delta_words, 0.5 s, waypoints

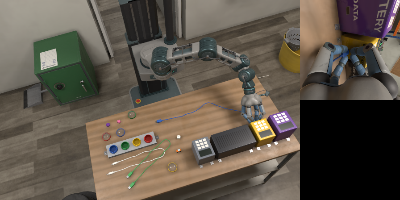R 432 1346 660, 14 65 -74, -59 -54 -60, 16, tips 0 -22 157, 15 0 154, 0 13 153, -22 0 156. Base. Camera 2186, -10 84 53, 99 12 0

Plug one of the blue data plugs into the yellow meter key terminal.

R left 2 down 5 near 13 tipaway 0 close 16t500519490i479500487m500480487r529498483 B500500500
